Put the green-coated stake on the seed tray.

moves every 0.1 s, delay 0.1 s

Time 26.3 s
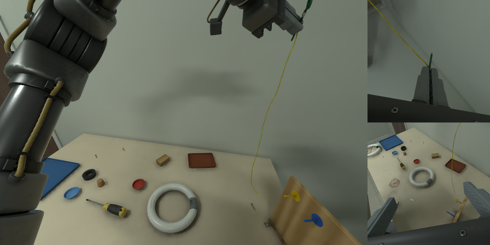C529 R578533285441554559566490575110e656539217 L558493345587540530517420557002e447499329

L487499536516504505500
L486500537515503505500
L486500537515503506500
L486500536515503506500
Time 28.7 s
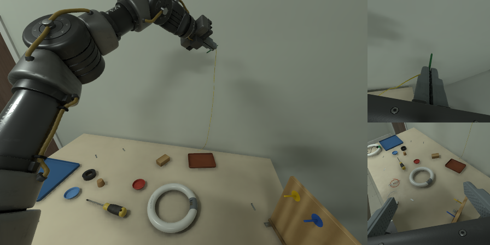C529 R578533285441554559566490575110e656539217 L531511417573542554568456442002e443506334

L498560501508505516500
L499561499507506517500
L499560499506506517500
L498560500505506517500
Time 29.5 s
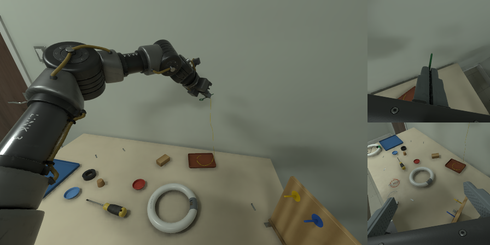C529 R578533285441554559566490575110e656539217 L530561417558564550568497426002e442517341

L498559499497502508500
L499559499497501506500
L499558499497500504500
L499559499498500502500
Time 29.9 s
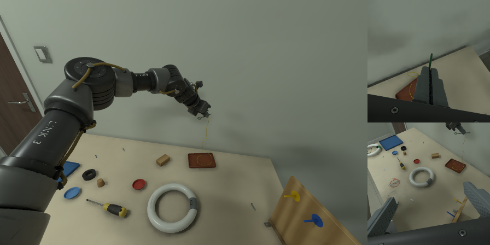C529 R578533285441554559566490575110e656539217 L530586417552571547567500425002e445526345

L499558499499500501500
L500558500
L500557500
L499558499e504533507
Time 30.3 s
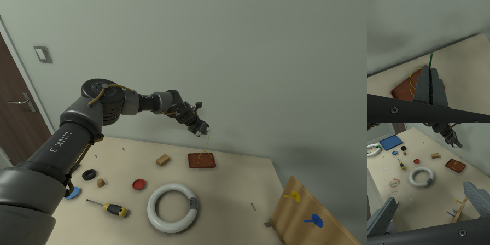C529 R578533285441554559566490575110e656539217 L530610417552573546566500425002e446540349

L499556499
L499552500
L499548500
L499535500e501531502
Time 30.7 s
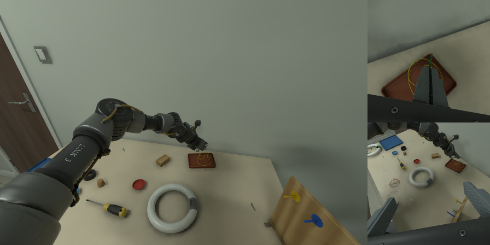C529 R578533285441554559566490575110e656539217 L529632417552572546566500425002e448554351

L499524500
L499512500
hold
hold
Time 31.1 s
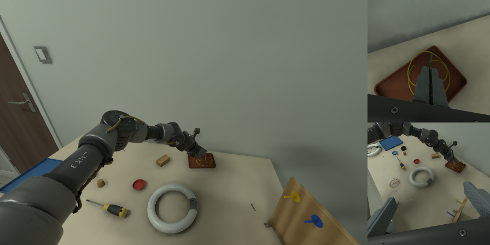C529 R578533285441554559566490575110e656539217 L529640417552572546567500425002e448561351

hold
hold
hold
hold
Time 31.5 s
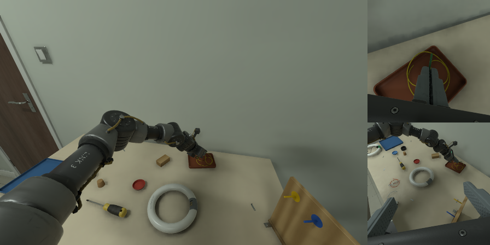C529 R578533285441554559566490575110e656539217 L529639417552572546566500425002e448561351

hold
hold
hold
hold
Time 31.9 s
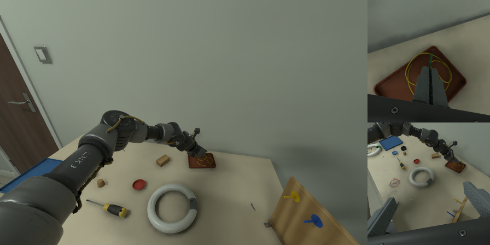C529 R578533285441554559566490575110e656539217 L529639417552572546567500425002e448561351

hold
hold
hold
hold
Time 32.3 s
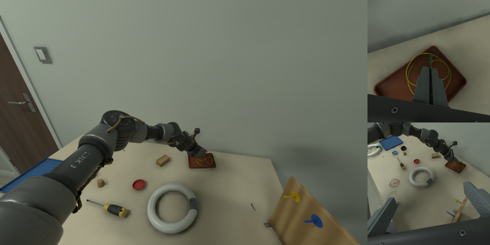C529 R578533285441554559566490575110e656539217 L529639417552572546566500425002e448561351

hold
hold
hold
hold
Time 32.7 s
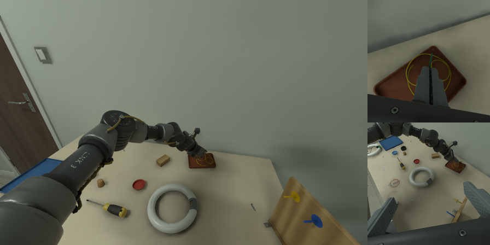C529 R578533285441554559566490575110e656539217 L529639417552572546566500425002e448561351

hold
hold
hold
hold
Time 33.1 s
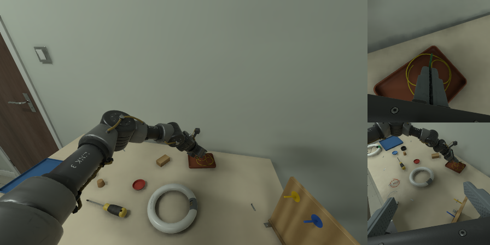C529 R578533285441554559566490575110e656539217 L529639417552572546567500425002e448561351

hold
hold
hold
hold
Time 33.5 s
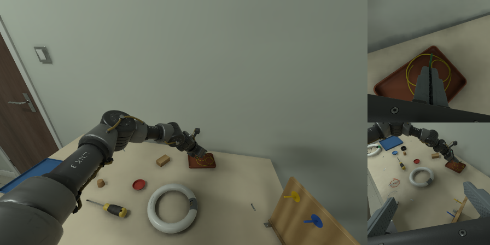C529 R578533285441554559566490575110e656539217 L529639417552572546567500425002e448561351

hold
hold
hold
hold
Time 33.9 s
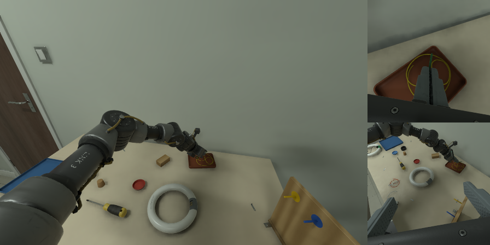C529 R578533285441554559566490575110e656539217 L529639417552572546566500425002e448561351

hold
hold
hold
L497507499
L494515499
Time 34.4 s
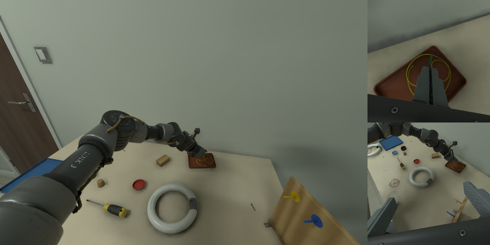C529 R578533285441554559566490575110e656539217 L529639417552572546566500425002e448561351

L494519499
L496517500
L498514500
L499510500
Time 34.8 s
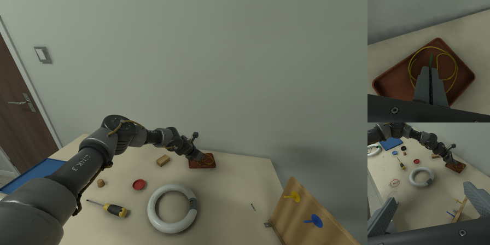C529 R578533285441554559566490575110e656539217 L527647416552572546566500425002e448566351

L500506499
hold
hold
hold
